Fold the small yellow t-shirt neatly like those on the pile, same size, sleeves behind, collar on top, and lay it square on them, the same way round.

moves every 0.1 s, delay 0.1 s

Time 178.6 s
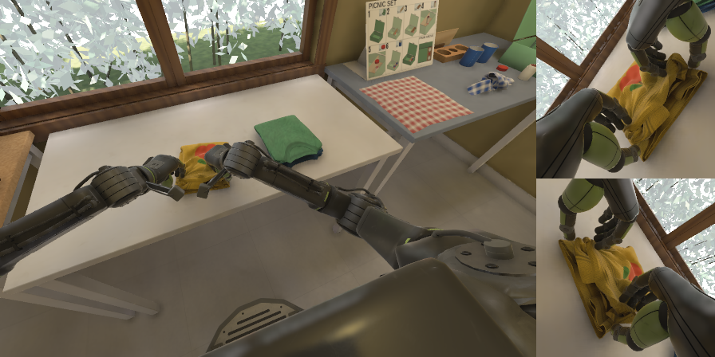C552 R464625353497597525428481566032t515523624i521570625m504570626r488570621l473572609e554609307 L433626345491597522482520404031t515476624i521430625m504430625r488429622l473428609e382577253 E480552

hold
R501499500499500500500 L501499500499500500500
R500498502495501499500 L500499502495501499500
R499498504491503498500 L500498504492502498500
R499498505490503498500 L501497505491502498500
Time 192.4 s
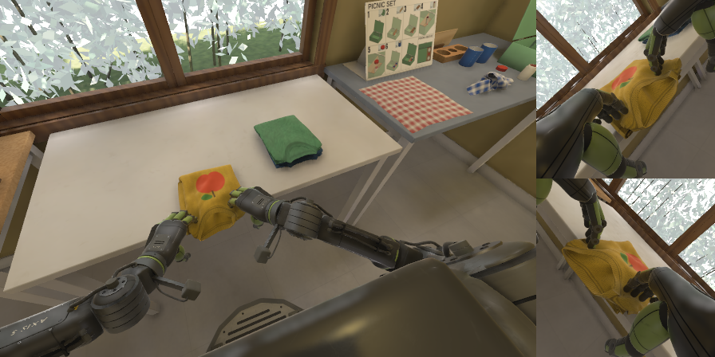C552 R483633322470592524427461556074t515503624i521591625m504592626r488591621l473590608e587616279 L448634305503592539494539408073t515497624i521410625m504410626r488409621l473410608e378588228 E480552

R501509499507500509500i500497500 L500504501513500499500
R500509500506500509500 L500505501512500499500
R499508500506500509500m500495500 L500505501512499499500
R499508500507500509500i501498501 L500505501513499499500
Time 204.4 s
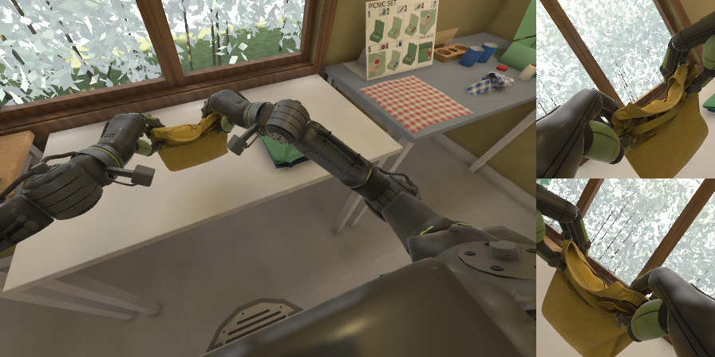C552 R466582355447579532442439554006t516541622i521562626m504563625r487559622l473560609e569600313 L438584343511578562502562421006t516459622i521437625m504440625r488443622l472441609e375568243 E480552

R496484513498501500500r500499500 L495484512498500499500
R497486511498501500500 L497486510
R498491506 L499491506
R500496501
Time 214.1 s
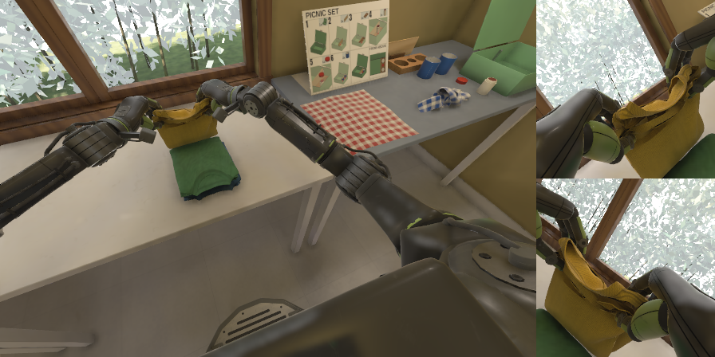C552 R453594388448580529441442556006t516541622i521562625m504562625r488558622l473559609e553593320 L424595375512580559504559420006t516459622i521437625m504440625r488443622l472441609e384571258 E480552

R505507491 L504506490501500501500
R505507491501500500500 L504507491
R504508491 L504507491501500500500
R504507490501500500500 L504507491501500500500
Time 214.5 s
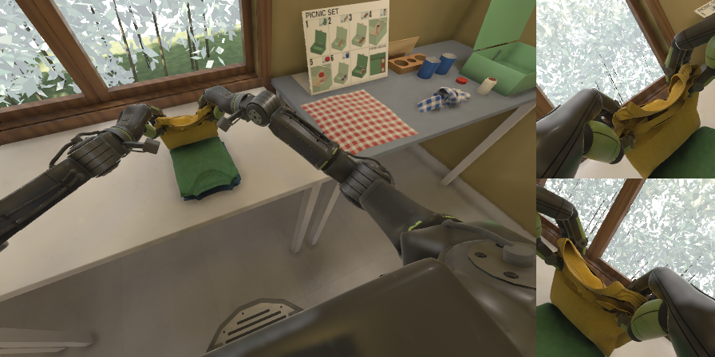C552 R454597385447580529441441555006t517541622i521562625m504562625r488558622l473559609e555596318 L425599371511579560504560420006t516459622i521437625m504440625r488443622l472441609e384575256 E480552

R505508490 L505508490e499507493
R505508489501500501500 L505508489501500501500e499508492
R506509489502500501500 L505509488502500501500e500510492
R506509489 L504509488
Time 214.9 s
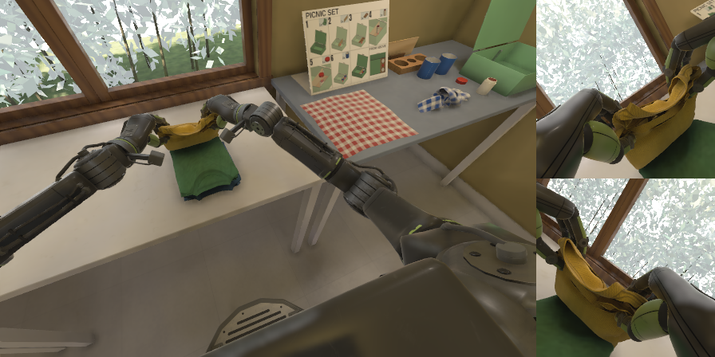C552 R456601381447579530441440554006t517541622i521562625m504562625r488558622l473559609e558600315 L427603367511578561504561421006t516459622i521437625m504440625r488443622l472441609e383579252 E480552

R505509489501500501500 L505509489501500501500
R505509489501500501500 L505509489501500501500
R505509488502500501500 L505509489502500501500
R505509488 L505509488
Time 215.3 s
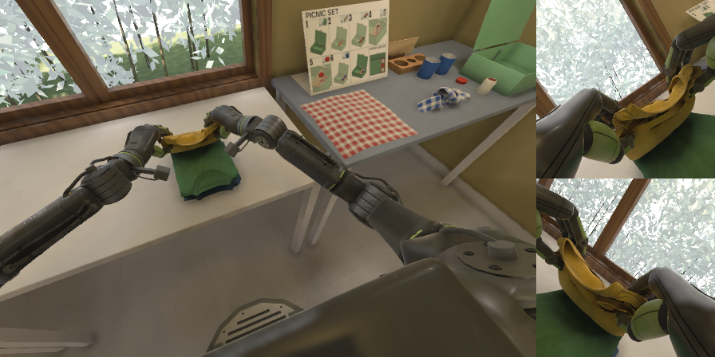C552 R458606376446578532442438553006t517541622i521562625m504562625r488558622l473559609e561605310 L429607363510577563503563422006t516459622i521437625m504440625r488443622l472441609e383583249 E480552

R506509488501500500500 L505509488501500500500
R506509488501500500500 L505509488502500501500
R505510488502500501500 L505509488
R505509488 L505509488501500500500
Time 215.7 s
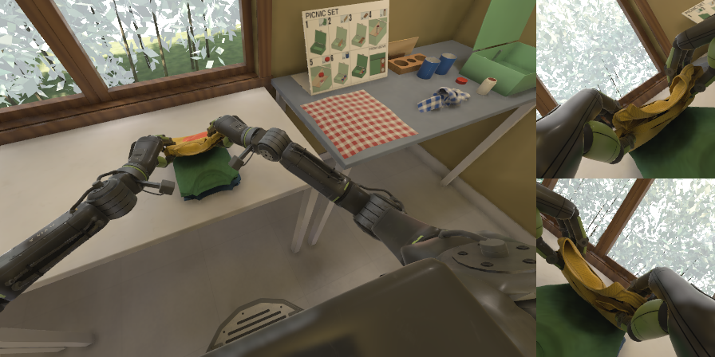C552 R460610371445577534443437552006t517541622i521562625m504562625r488558622l473559609e564609306 L431612358509576565502565424006t516459622i521437625m504440625r488443622l472441609e384589244 E480552

R505508490501500500500 L505507490501500500500
R504506491501500500500 L504507491501500501500
R504506492501500501500 L504506492502500501500
R504505492501500501500 L503505492
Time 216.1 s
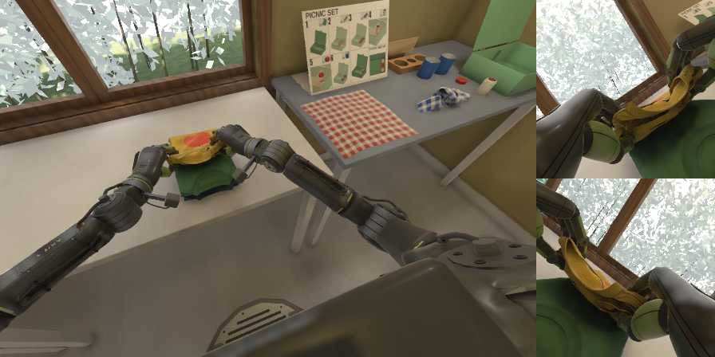C552 R462614367445576535443435550006t517541622i521563625m504562625r488558622l473559609e567612301 L433616354509575566502566425006t516459622i521437625m504440625r488443622l472441609e385593241 E480552

R504505492501500500500 L504506492
R503506492501500500500 L503506492501500501500
R503506492501500501500 L504506492e501504494
R504505492501500501500 L504505492501500500500
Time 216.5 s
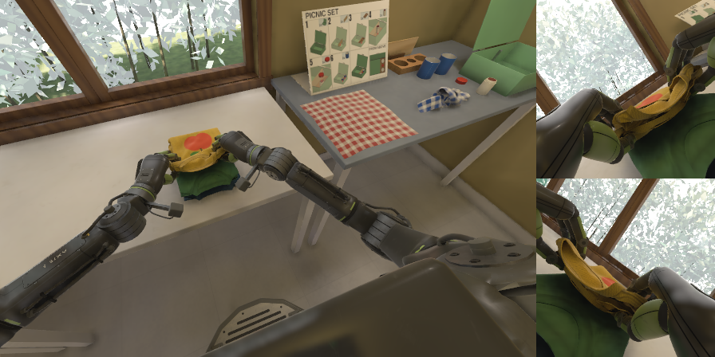C552 R463617364444575536444434550006t517541622i521563625m504562625r488558622l473559609e568614297 L434619351508574567501567426006t516459622i521437625m504440625r488443622l472441609e386596237 E480552

R503503495501500500500 L502502495
hold
hold
hold
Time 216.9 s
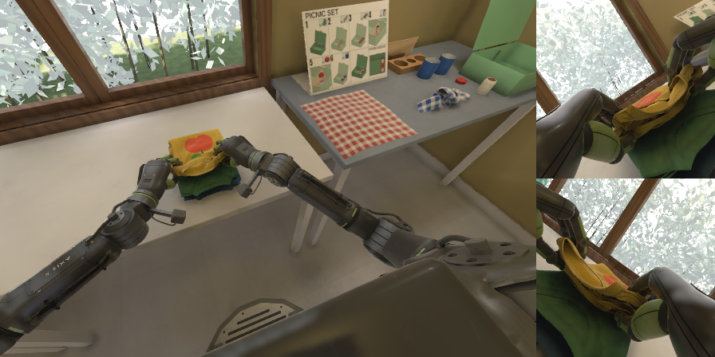C552 R464619362444574537444433549006t517541622i521563625m504562625r488558622l473559609e569616295 L435620349508573568501568427006t516459622i521437625m504439625r488443622l472441609e387597236 E480552

hold
hold
hold
R500500499
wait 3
R501500499 L501501498
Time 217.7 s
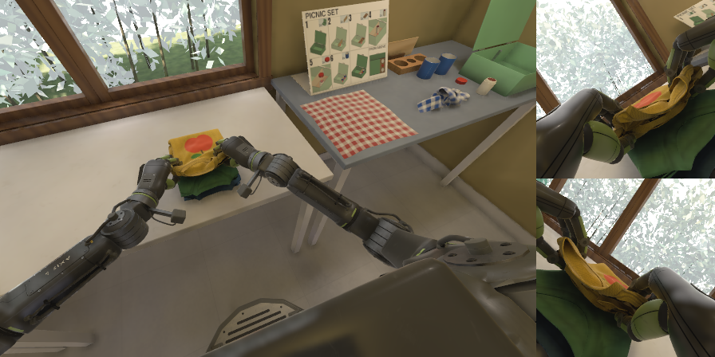C552 R464619362444574537444433549006t517541622i521563625m504562625r488558622l473559609e569616295 L435620349508573568501568427006t516459622i521437625m504439625r488443622l472441609e387597236 E480552

R502502498 L501502497
R502502497 L502502497
R502502497 L502501497
R502503497 L502502497
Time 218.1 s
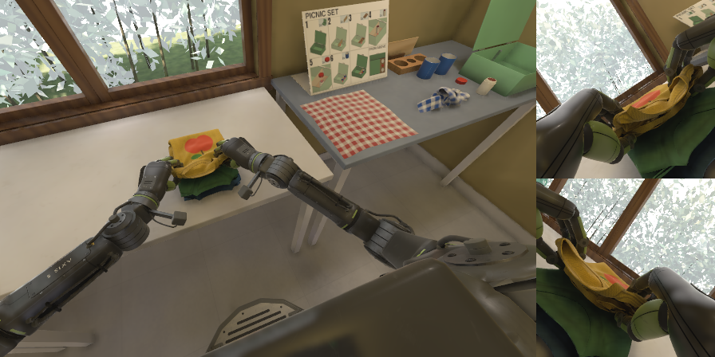C552 R465620362444574537444433549006t517541622i521563625m504562625r488558622l473559609e569616294 L435621348508573568501568427006t516459622i521437625m504439625r488443622l472441609e387598235 E480552

R502504497 L502502497
R502504497 L502502497
R503505497 L501502497
L501501498
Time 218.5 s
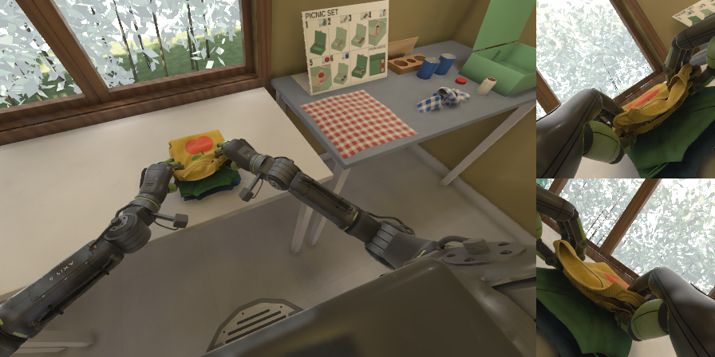C552 R465620361443573538445432548006t517542622i521563626m504563625r488558622l473559609e570617293 L436622347508573568501568427006t516459622i521437625m504439625r488443622l472441609e387599235 E480552

hold
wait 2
R500502500t500508497i499491497m500496498r500500499l500502500 L501499500t500492497i500507498m500503499r500499500l500499500
R499501500t499496500i500499499m500502500r500507500l499508501 L500498501t500503500i500500499m500496500r499492501l499492501
R499501501t498482502i500508500m500510500r500512500l499512501 L500498502t499517502i500491500m500488500r500484500l500486501
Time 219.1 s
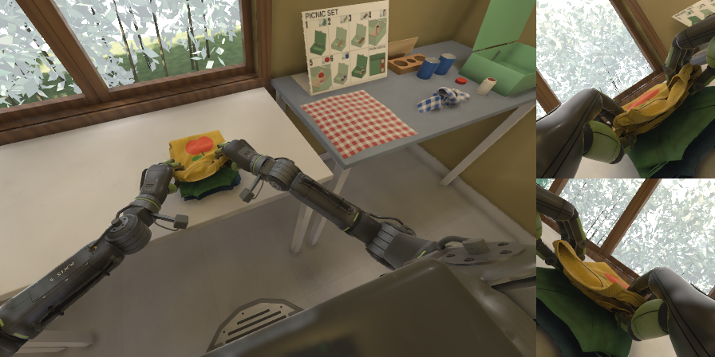C552 R465620361443573538444432548006t517542622i521564626m504563625r487559622l473559609e570617293 L436623347508573568501568427006t516459622i521437625m504439625r488443622l472441609e388599235 E480552

R499500501t498476502i500512500m500512500r500516500l499516500 L500497502t499522502i500488500m500486500r500487500l499484500
R499499501t498474502i500512500m500512500r500512500l500512499 L501497502t499523502i500488501m500489500r500490499l500488499
R499500501t498474502i500507500m500506500l501508499 L501498502t499521501i500494500r500494500l501493499
R499501501t498476501i500502500m500501500 L501499502t499519500i500498500
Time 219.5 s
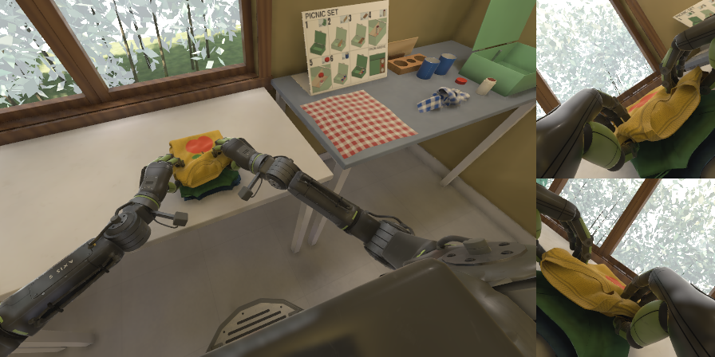C552 R464620361443573538445432548025t516533622i521573625m504573625r487573622l472573610e569616294 L436621348508573568501568427028t516471623i521427625m504427625r488429622l472426610e387598236 E480552

R499502501t498477501 L501500502t498518500
R499502501t498477501i500499500 L501500501t498517500r500499500
Rt498478501 L500500500t498515501
R503504498t498485501r500497500l500497500 L499501497t498514501
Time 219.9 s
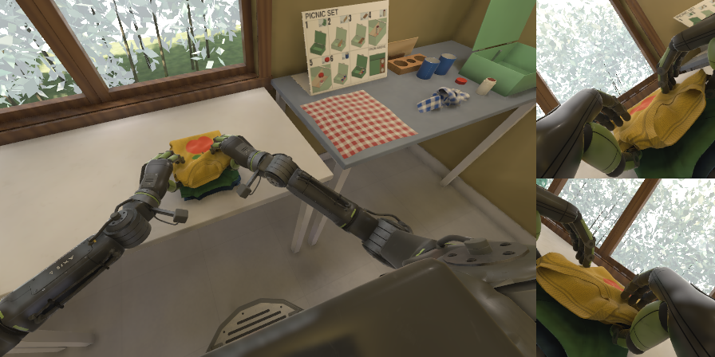C552 R463618362443573538445432548040t516521623i521577625m504576625r487577622l473579609e568616295 L436620349508573568501568427043t516481623i521423625m504424625r488424622l473421609e387598237 E480552

R507505496t499498501i500497500m500499500r500495500l500494500 L498501493t498513501
R509505495t500507500i500494499m500497500l500495500 L498502491
R509503495t500510499i500492499m500496499r500497500l500497500 L498503491t497512501
R509501496t498491501i500503500m500501500r500504500l500505500 L498503490
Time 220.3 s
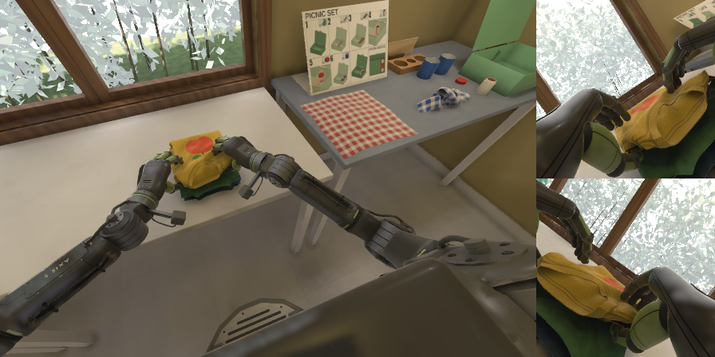C552 R465618361444574537444433549034t517525623i521573625m504575625r487572622l473574609e570616294 L436619347508573568501568427045t516484624i521423625m504424625r487424622l473421609e386597235 E480552

R508499496t498486502r500505500 L498503490t497512501
R507499495t498483502 L497503490
R508501495t498485502 L497503490
R509502495t498485501 L497503490t497512500
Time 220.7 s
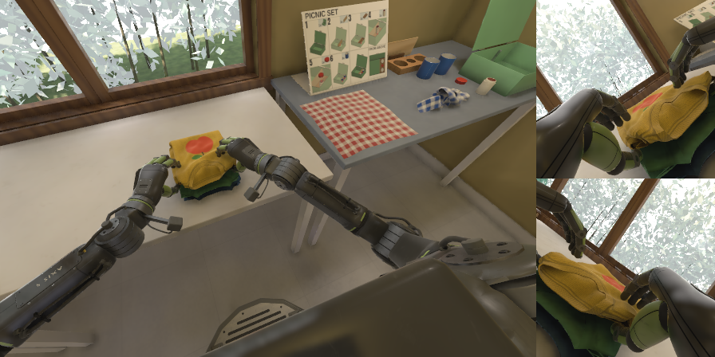C552 R469618359443573537444433549037t516524623i521576625m504576625r487576622l472578609e574616292 L435619344508573568501568427044t516483625i521423625m504424625r487424622l473421609e385597232 E480552

R510502494t498484501 L497503489
R510503494t498484501 L497502489e495496491
R510503494t498484501 L498498490t500498500
R510503495t498483500 L498498490t502491500
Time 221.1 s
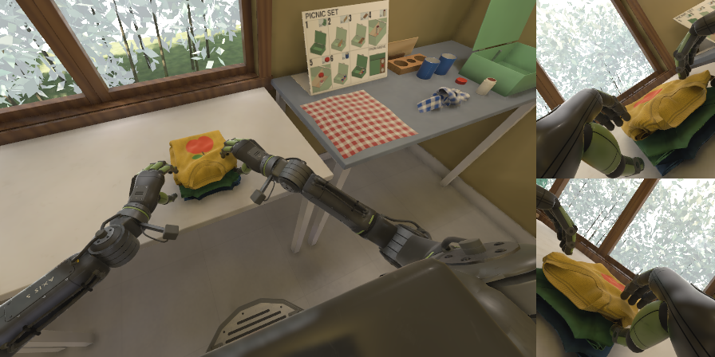C552 R473617357443573538445432548039t516521624i521576625m504576625r487577622l472579609e578615291 L433620339508573568501568426055t513494625i521423625m504424625r487423622l473421609e384596228 E480552

R510503495t497483500 L498498490t502489500
R511504494t497483500 L498498490
R511504494 L499499490
R510500495t500497500 L498499490
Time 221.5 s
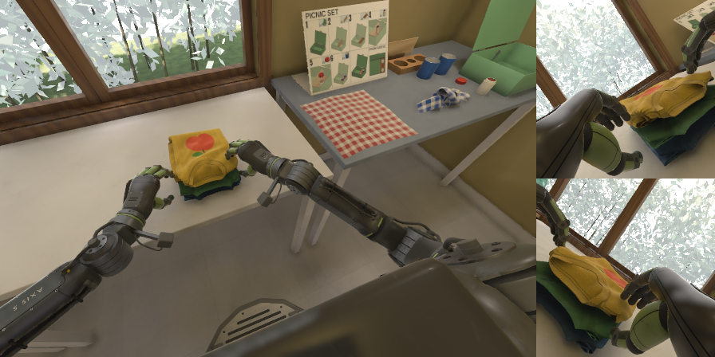C552 R477618355444574537444433549049t514512624i521576625m504576625r487577622l472579609e582615288 L432620335508573568501568427045t515484625i521423625m504424625r487423622l473421609e382595224 E480552

R509498495t501509500 L498498490
R509498494t502512500 L498499489
R509498494 L497499490
Rt501505500 L499498494
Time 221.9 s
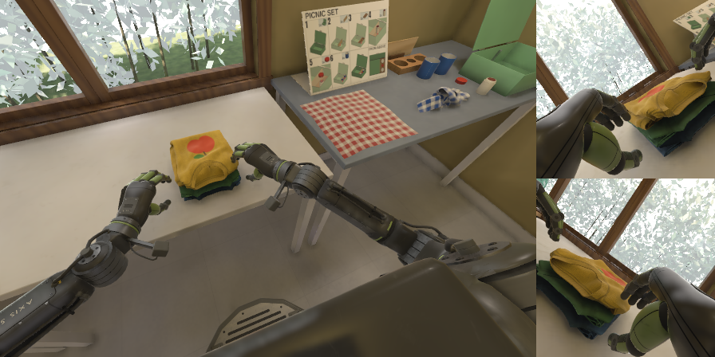C552 R481618353444574537444433549048t514513624i521576625m504576625r487577622l472579609e586614286 L431620331508573568501568427044t515483625i521423625m504424625r487423622l473421609e381593219 E480552

hold
hold
hold
hold
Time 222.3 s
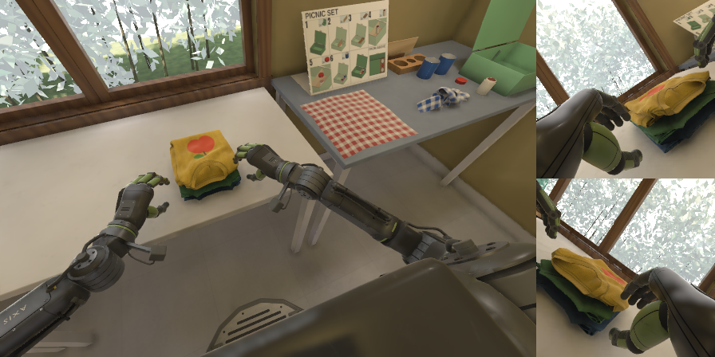C552 R482618352444574537444433549044t515517624i521576625m504576625r487577622l472579609e587613285 L431619329508573568501568427044t515483625i521423625m504424625r487423622l473421609e381593218 E480552

R501499499
L500500500
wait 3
Lt505498500i500496500m500499500
Lt528485498i501480499m500487503r500495501l499499500
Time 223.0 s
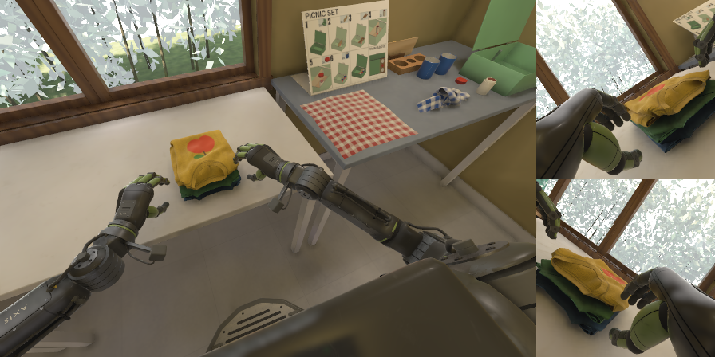C552 R482618352444574537444433549043t515517624i521576625m504576625r487577622l472579609e587613285 L431620329508573568501568427044t515483625i521423625m504424625r487423622l473421609e381593218 E480552

Lt549463486i503458492m500461501r498476500l497492499
Lt548443469i505446479m500441489r497456494l492477493
Lt521434456i504455474m500441476r496445480l490466484
Lt494446461i503476481m500462478r497458477l491469481
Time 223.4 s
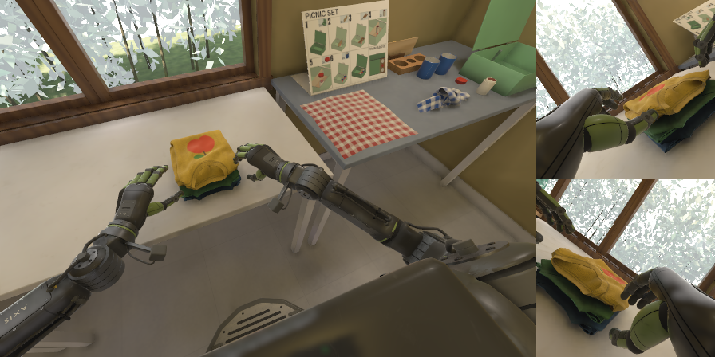C552 R482618352444574537444433549043t515517624i521576625m504576625r487577622l472579609e588613285 L431620329508573568501568427050t570440606i525374613m504375623r485390620l467406606e381593218 E480552

Lt485469478i501491491m500483486r498477483l495480484
Lt492489491i500496496m500494494r499490491
Lt493496499m500497496l499495495
R501498499t500488500i500512500m500513500r500512500l500512500 L502499504499498501500m500497496
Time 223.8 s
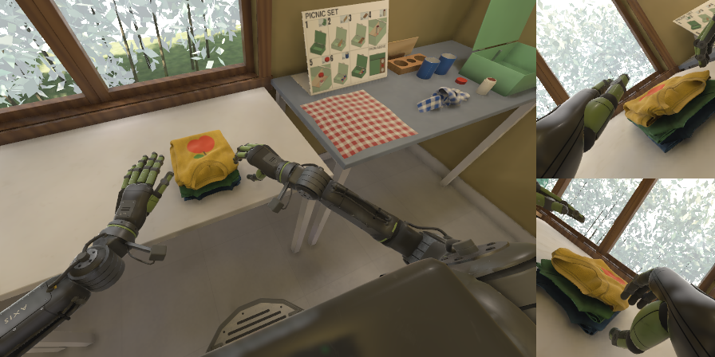C552 R482618352444574537444433549043t515517624i521576625m504576625r487577622l472579609e588613285 L431620329508573568501568427030t560398575i527357598m504349606r482356598l461379587e381593218 E480552

R503497499500500499500t500480500i500520500m500519500r500520500l500516498 L506498511497496502500i500499498
R506496499499501499500m500518500r500517500 L509497515495495502500t498499500
R507494499499502499500r500509499l500507497 L509496517494494502500t501500499
R507493497499501498500i500502500m500503500 L509496517494494502500i501499498
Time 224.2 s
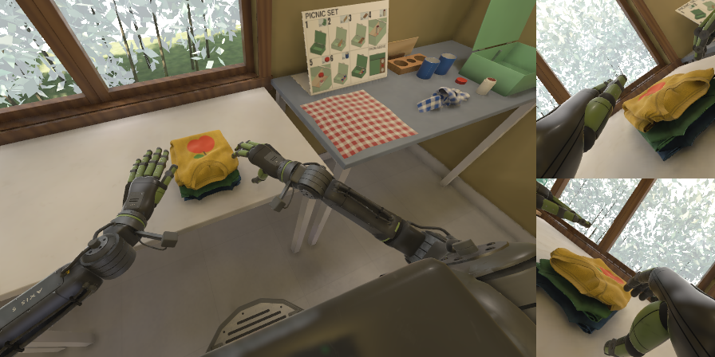C552 R484617352445575537444434550080t515499625i521595625m504594625r487595622l472594608e588613285 L433619334502577564505564423028t556396575i526358599m504349606r482355598l460377585e382594225 E480552

R507492497499501498500 L509497516494494502500e509502530
R508491497499502498500 L508497516494494502500t499500500
R509492497499502497500 L508496516494494502500
R509491497499502497500 L508497515495494502500
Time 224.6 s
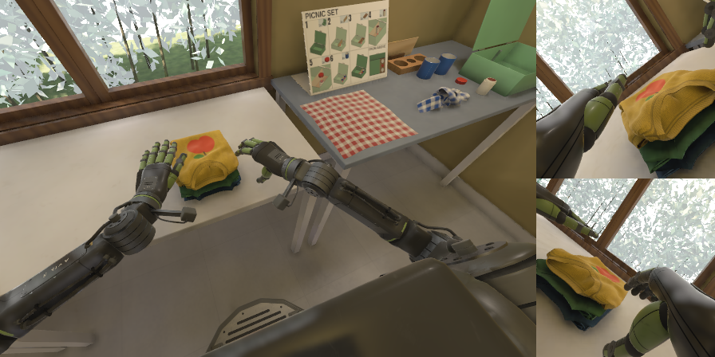C552 R487614351448577537443437552083t515497624i521596625m504596625r487596621l473594607e590612285 L436619342495582556510557418027t556396574i527359600m504349606r482355598l460377585e386596238 E480552

R509490497499502498500 L507500514497494501500
R510490496499502498500 L505502512498494500500
R510490496499502497500 L504501512498495499500
R510490496499502497500 L504501512498495499500
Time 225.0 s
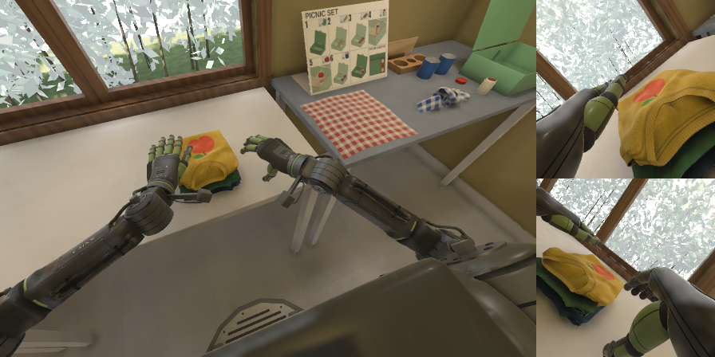C552 R491610350453580537442440555083t515497624i521596625m504596625r487596621l473594607e593610285 L438619348489585551517552417027t555396574i527359600m504349606r482355598l460377585e392598247 E480552

R510490496499502497500 L503502512498494499500
R510490496499502497500 L504502512498494500500
R509489496499502497500 L504502512498495500500
R509490496499501497500 L504502512498495499500
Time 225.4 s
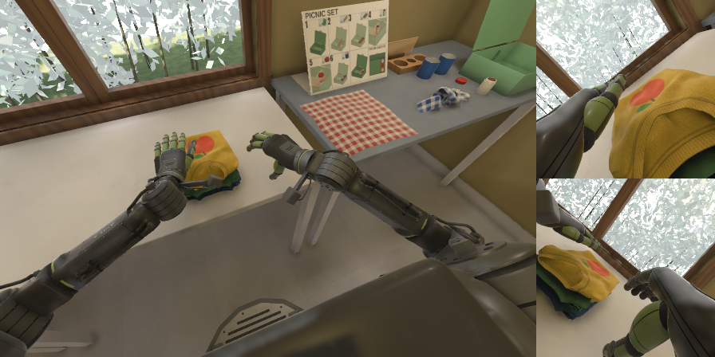C552 R496607348458582537441443558083t515497624i521596625m504596625r487596621l473594607e596607286 L440621353486587547525549417027t555396574i527359600m504349606r482355598l460377585e398600254 E480552

R509491497499501497500 L504501512498495499500
R508491497499502498500 L503502509499496500500
R508491497499502498500 L502504504500497500500e505500506
R507492496499501498500 L501506501
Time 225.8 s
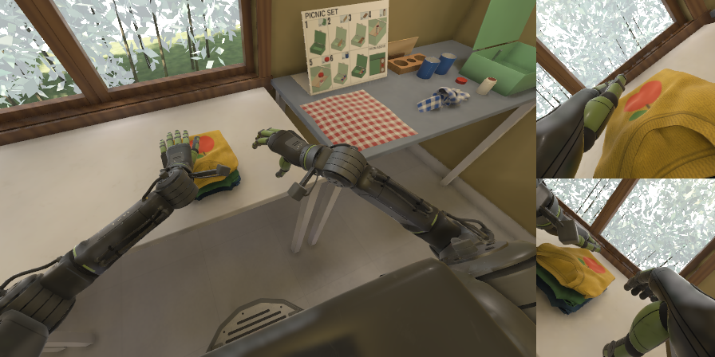C552 R500603347461585537441447561083t515497624i521596625m504596625r487596621l473594607e598604287 L441622358483588544531547417027t555396574i527359600m504349606r482355598l460377585e404600260 E480552

R506493497499501498500 L500507501
R505493497499502498500 L500508501500500500500
R505494498 L500507502500499500500
R503496498500501499500 L500504501
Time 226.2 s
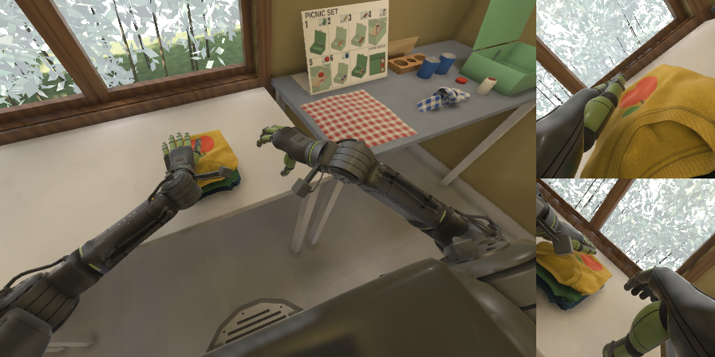C552 R503600346465586536441449563083t515497624i521596625m504596625r487596621l473594607e600602288 L442625359483588543532547418027t555396574i527359600m504349606r482355598l460377585e405601261 E480552

R501497498500500499500
hold
hold
hold
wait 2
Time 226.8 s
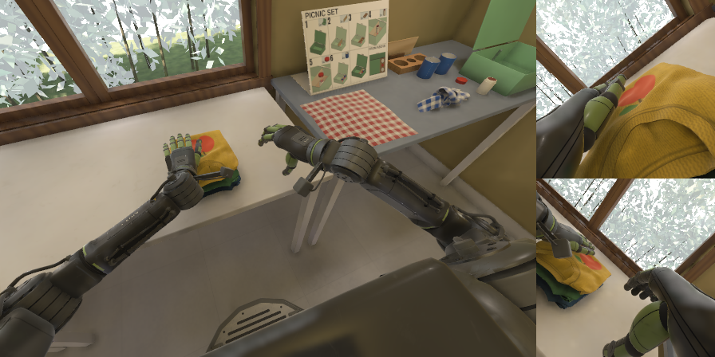C552 R504600346466587536440450563083t515497624i521596625m504596625r487596621l473594607e601601288 L442626359483588543532547418027t555396574i527359600m504349606r482355598l460377585e406601261 E480552

R499499499 L499499499
R498499499
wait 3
L499500500
L498501501
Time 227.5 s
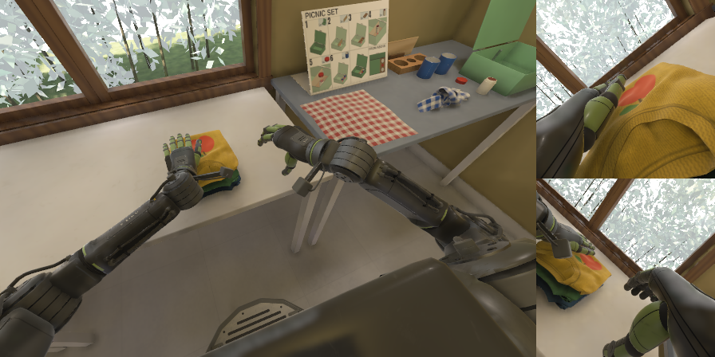C552 R503600346466587536440450563083t515497624i521596625m504596625r487596621l473594607e600601289 L442626359483588543532547418027t555396574i527359600m504349606r482355598l460377585e406601261 E480552

L498503502
L498503502
L498503502
L499503503
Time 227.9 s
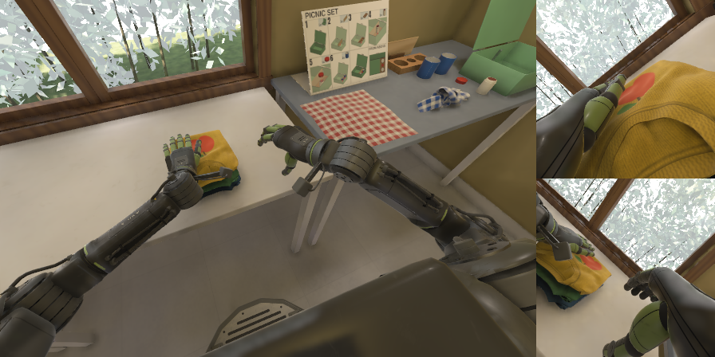C552 R503600346466587536440450563083t515497624i521596625m504596625r487596621l473594607e600601289 L441628361483588543532547418027t555396574i527359600m504349606r482355598l460377585e406602261 E480552

L499503503
L498503502
L498503501
L498504499
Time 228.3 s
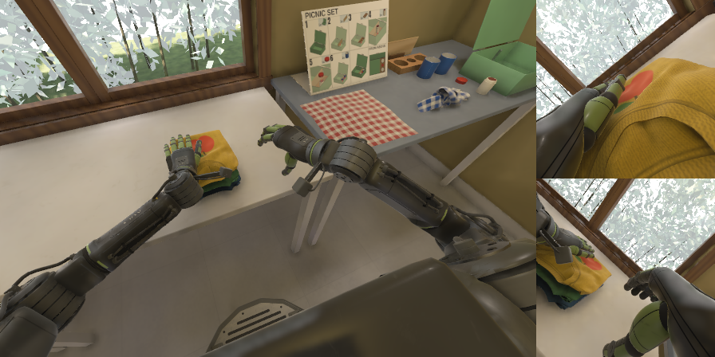C552 R503600346466587536440450563083t515497624i521596625m504596625r487596621l473594607e600601289 L440630362483588543532547418027t555396574i527359600m504349606r482355598l460377585e407602261 E480552

L498505498
L498505498
L498504499
L498504499
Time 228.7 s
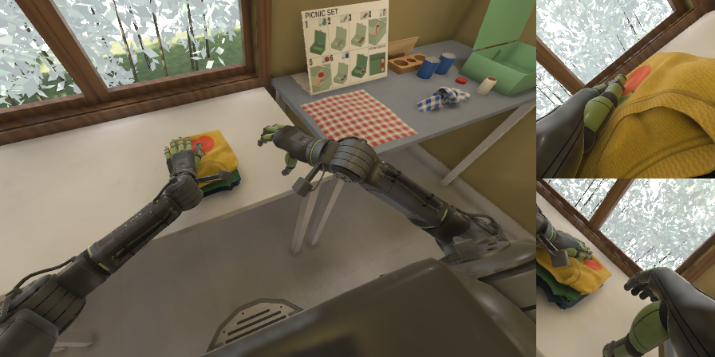C552 R503600346466587536440450563083t515497624i521596625m504596625r487596621l473594607e600601289 L440632362483588543532547418027t555396574i527359600m504349606r482355598l460377585e407603260 E480552

L499504499
L499504498
L498504498
L498505499
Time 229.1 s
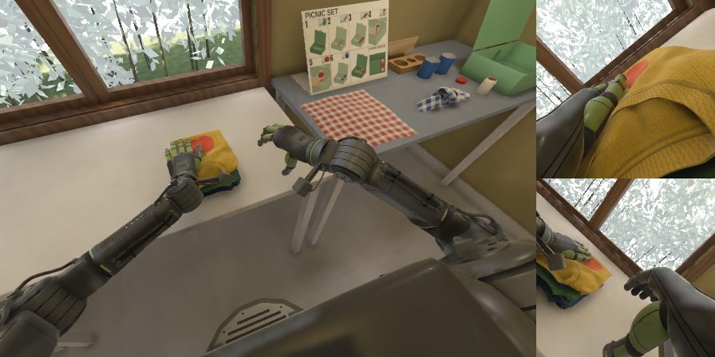C552 R503600346466587536440450563083t515497624i521596625m504596625r487596621l473594607e600601289 L439635362483588543532547418027t555396574i527359600m504349606r482355598l460377585e407603260 E480552

L499504499
L500504499m500497496
L499505499m500496495
L499505499m500496494
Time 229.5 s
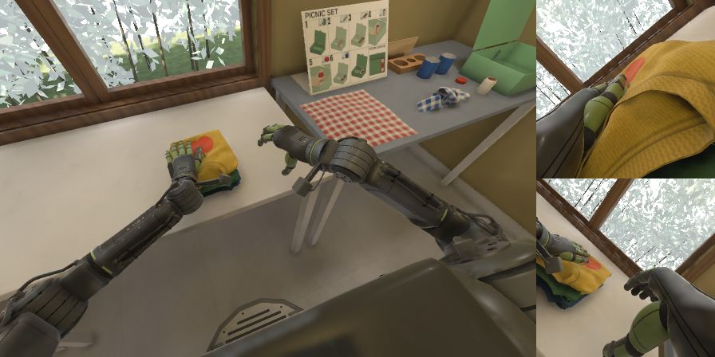C552 R503600346466587536440450563083t515497624i521596625m504596625r487596621l473594607e600601289 L439636362482588544532547418028t555396574i527358599m504349605r482355597l460377585e408604259 E480552

L499499499500500500500i500497496m500496494
Li500497496m500497494
Li500497495m500497495r500501500
Lm500498497
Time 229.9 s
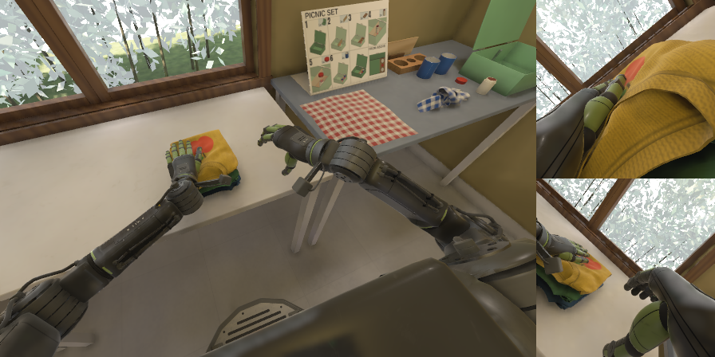C552 R503600346466587536440450563083t515497624i521596625m504596625r487596621l473594607e600601289 L439636362482588544532547418029t555396574i527358599m504347602r482355597l460377585e408604259 E480552

Li500498496
Li500498496m500499498
Li500498497m500499498r500500501
Li500499498
L499494499m500497496
